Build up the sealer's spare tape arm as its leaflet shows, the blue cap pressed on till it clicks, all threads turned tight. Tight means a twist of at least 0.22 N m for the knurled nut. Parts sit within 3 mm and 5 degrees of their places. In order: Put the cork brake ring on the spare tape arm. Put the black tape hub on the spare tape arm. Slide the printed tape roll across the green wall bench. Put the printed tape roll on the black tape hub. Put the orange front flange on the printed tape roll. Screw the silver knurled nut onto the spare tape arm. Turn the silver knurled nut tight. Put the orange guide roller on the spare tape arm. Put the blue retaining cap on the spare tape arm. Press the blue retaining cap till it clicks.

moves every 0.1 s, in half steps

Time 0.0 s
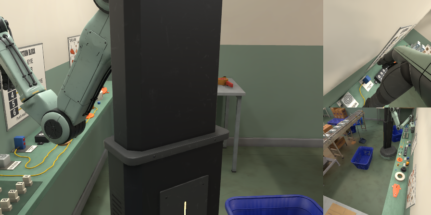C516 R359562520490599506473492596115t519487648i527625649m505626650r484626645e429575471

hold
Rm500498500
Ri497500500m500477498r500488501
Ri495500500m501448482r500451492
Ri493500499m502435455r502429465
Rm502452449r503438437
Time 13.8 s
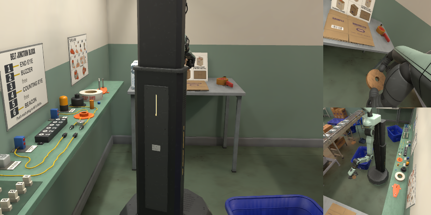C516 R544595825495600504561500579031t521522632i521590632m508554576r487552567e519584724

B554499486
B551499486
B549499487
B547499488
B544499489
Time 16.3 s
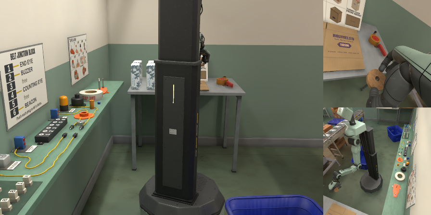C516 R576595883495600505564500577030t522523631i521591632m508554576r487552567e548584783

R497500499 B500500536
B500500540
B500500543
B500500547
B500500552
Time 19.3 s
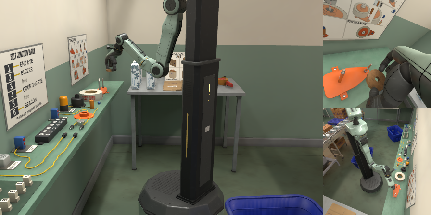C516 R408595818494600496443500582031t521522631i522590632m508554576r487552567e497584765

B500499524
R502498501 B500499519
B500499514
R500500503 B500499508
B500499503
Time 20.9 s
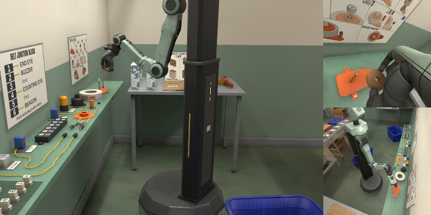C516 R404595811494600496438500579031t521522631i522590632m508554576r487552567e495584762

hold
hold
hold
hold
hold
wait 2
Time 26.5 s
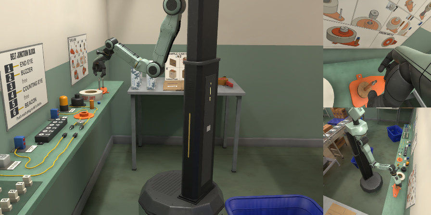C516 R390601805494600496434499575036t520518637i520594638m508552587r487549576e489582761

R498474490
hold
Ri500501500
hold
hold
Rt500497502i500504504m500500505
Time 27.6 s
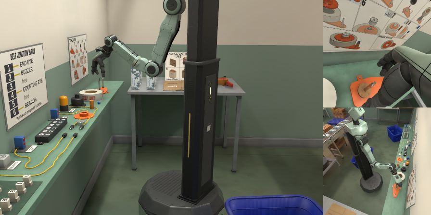C516 R390597803495600495434500575103t519491648i527622650m507605649r487549579e487581762

Rt501496499i504504499m501521500
Ri502503499
Rm500506500
hold
hold
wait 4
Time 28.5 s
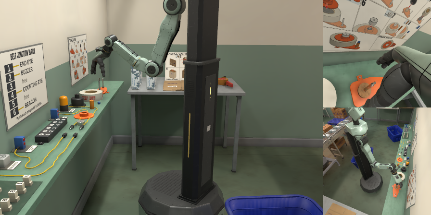C516 R390597803495600495434500575115t520487647i531625649m508626650r487549579e487581762

R496502484498500502500t500506501i500497501m500499500
R495506464496502506500t500509501i500493501m500496500
R491510442492502510500t500512501i500490501m500492500
R490512424490502512500t499506500i500489500m500490500
R486512414490502514500t499505500i500492500m500489500
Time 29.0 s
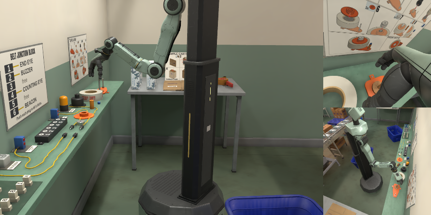C516 R387599788487599489435500576096t520499649i531613650m508617650r487549579e491583758

R486516408488502516500t500504500i500497500m500496500
R486516406486504516500i500498500m500495500
R486516406486504516500t500504501i500500499m500499500
R486516408488502516500t500507501i500497500m500497500r500500498
R484516406488502516500t499500500i500499500r500500501
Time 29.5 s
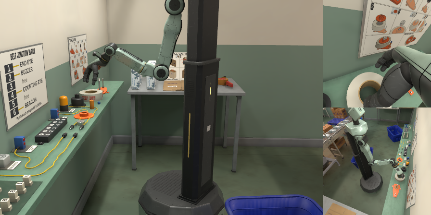C516 R383603764474594480438499578087t520504649i531610650m508611650r487549579e499585752

R484516406486502516500t500498499
R486516406486502516500i500501500
R486516406488502516500
R486516408488502516500
R488516416488502514500
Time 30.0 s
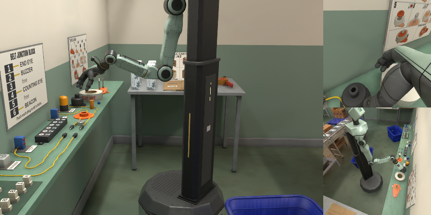C516 R378607735458586470440500580088t519503648i531610650m508610650r487549580e503586748

R488516428490502512500
R489522452494502508500
R491526474496500504500
R494518490
hold
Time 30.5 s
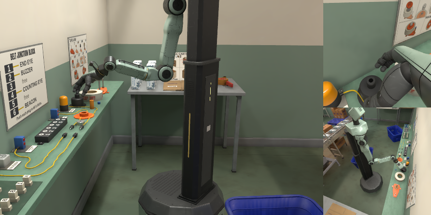C516 R375612725454582466441500581088t519503648i531610650m508610650r487549580e503586747

hold
hold
R496518498
R490538494
R490540492
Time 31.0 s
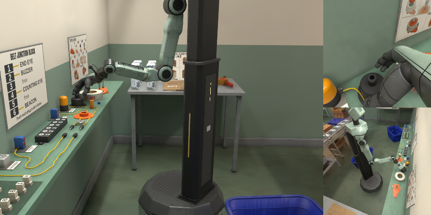C516 R374618724454582466441500581088t519503648i531610650m508610650r487549580e503586746

R492532494t500504501i500499500m500499500
R492528496t500507501i500496500m500495500
R494524496t500506500
R498514498i500496500m500495500
Rt500502500i500496500m500495500
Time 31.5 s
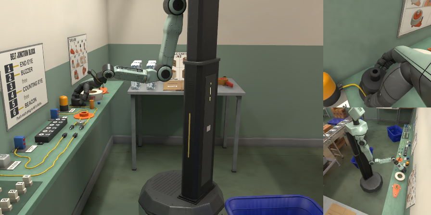C516 R373624723454582466441500581077t520509649i531605650m508605650r487549580e502585746

R500500500t500504500i500496500m500495500
Rt500504500i500496500m500495500
Ri500496500m500495500
Rt500499500i500495500m501500500
Ri500495500
Rt500503500i500499500m500498499
Rt500512500i500497500m500494499r500500497
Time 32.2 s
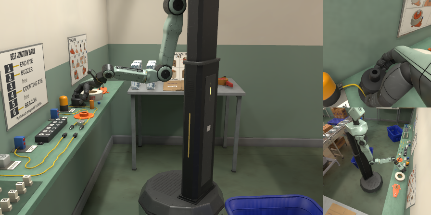C516 R373624723454582466441500581070t520511649i531599650m508600650r487549580e502585746

Rt501520498i499494499m500490498r500500496
R500496502t501521498i499492499
R500476502t501520498i499491499m500489498r500500496
R502454506500502500500t501520498i500490499
R507436526500506500500r500500497
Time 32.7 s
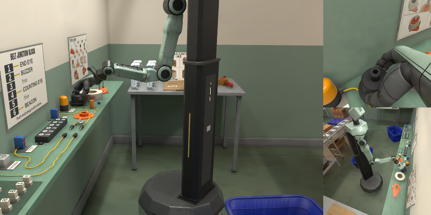C516 R373617724454582467442500581067t520513649i531599650m508599650r487549574e501585746

R513428552500508500500r500500497
R518442576500512500500
R522462595500516500500r500501497
R523472601500518500500
R521470601500520500500r500501497
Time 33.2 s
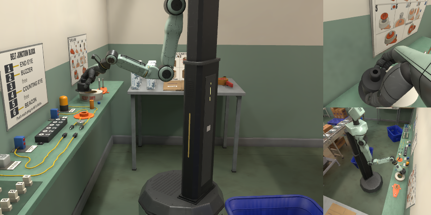C516 R378605745450582472452501588066t519513649i531599650m509599650r487550570e505586749

R522470599502518500500
R524472599502518500500
R523472601500520500500r500502499
R523470601500520500500
R521470601502518500500
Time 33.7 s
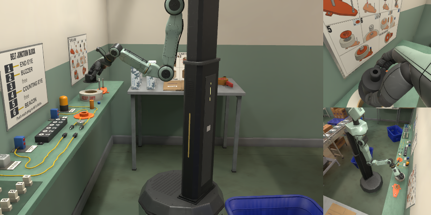C516 R384596776446582482470501595066t519513649i531599650m509599650r487552568e507586752

R521470601502518500500
R521470601502520500500
R522474599502520500500
R522488593502518500500
R518504580502514500500
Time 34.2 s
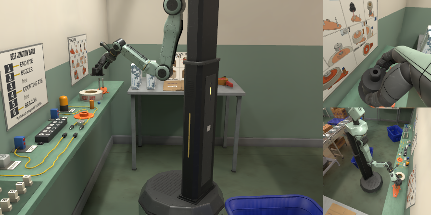C516 R390590803443582491486501599066t519513649i531599650m509599650r487552568e503586756

R511522550502510500500
R504534518
R502526502
hold
hold
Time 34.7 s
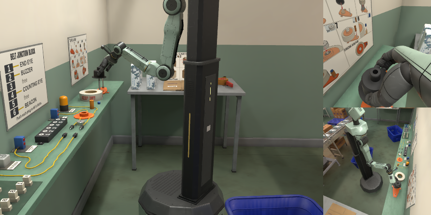C516 R391596808443582494489500599066t519513649i531599650m509599650r487552568e505586756

R498504498500500496500t503520498i499490500
R496510498498500494500
R496516498
R500518500500500498500
R502520500
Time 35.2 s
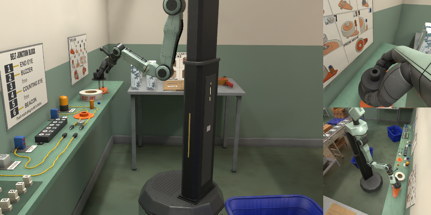C516 R391600807446584493489501599066t521513649i531599650m509599650r487552568e504586756

R502520500
R500522500
R500526500
R500540500
R502552500
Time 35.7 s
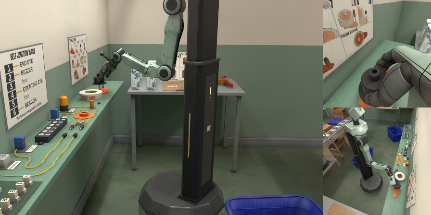C516 R391609807446584493488501599066t521513649i531599650m508599650r487552568e507586755

R502556500t500520497
R500552500
R500538500
R500524500
R500510500
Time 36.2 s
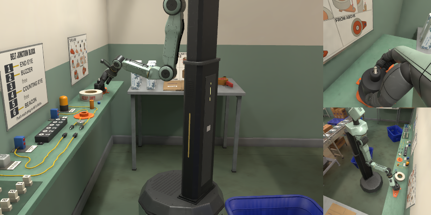C516 R390619807446584493488501599067t519513648i531598650m509599650r487552568e509586754

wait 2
Rt501510500i499495500m500495500
Rt500499500i500499500m500499500
Ri500501500m500501500
R500498500
R504478500t500501500i500501500m500501500
R506454498t500499500i500502500m500501500
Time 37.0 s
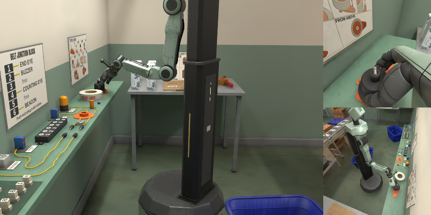C516 R391618807446584493489501599070t519511648i531600650m509600650r487552568e509586754

R510426494t500495500i500505500m500505500r500500501
R510410484500498500500t500498500i500503500m500502500r500498503
R507418458500494502500t500496500i500504500m500505500r500498506
R502436430500492502500t500495500i500506500m500506500r500497508
R496466410500490500500t500492500i500509500m500510500r500499507
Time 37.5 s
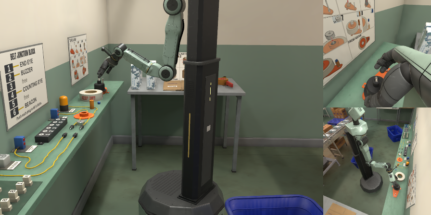C516 R393599801445583492486500599078t519507648i531605650m509605650r487550572e509586754

R493496398500490500500t500490500i500511500m500511500r500499505
R489512394500490502500t500489500i500510500m500511500r500500503
R489520398498488502500t500490500i500511500m500511500
R486532408498490502500t500490499i499508499m499509500r500500501
R484544424498492502500i499506499
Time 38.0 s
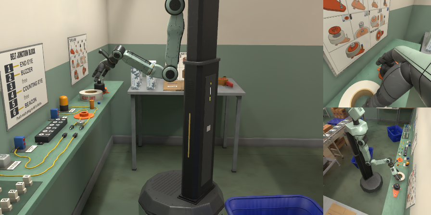C516 R390600771445582488477499597114t519490648i531623650m509623650r487549579e513587751

R483546452
R487540480498496500500m500501500r500500501
R492522494
hold
hold
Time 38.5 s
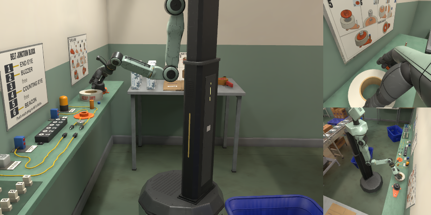C516 R387608764445582485474500597115t519487647i530626649m508625650r487549580e513587751

hold
Rt501496499i500505498m500503499r500500501
Rt500486494i499516492m499511494r499501515
Rt500478487i498523485m498516490r497530547
Rt500476483i497525479m498522483r494582550
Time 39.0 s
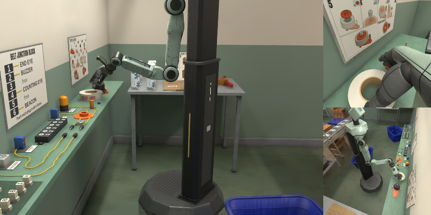C516 R387608764445582485474500597115t519470639i529642641m507638643r485559613e513587751

Rt501483486i498517483m498521483r497601526
Rt501490490m499514487r500581496
Rt498496495i500504496m499507493r502537487
Rt499498497r501512493
R500504500t499502500i500497502m500498502r501499502
